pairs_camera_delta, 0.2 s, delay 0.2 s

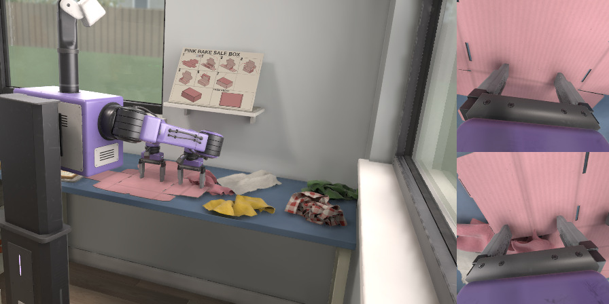R -168 142 1798, -4 95 32, -95 -14 29, 94. L -360 119 1873, -7 96 26, -96 -14 26, 94. Base. Camera 629, 7 -96 -25

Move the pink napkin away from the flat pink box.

R: position x=+2 y=+11 z=+5 rotation rx=-0.2 ry=+0.0 rz=+0.2 grip=+1 | L: position x=-1 y=+14 z=+4 rotation rx=-0.3 ry=+0.0 rz=+0.3 | base forward=+0 left=+0 turn_left=+0.0
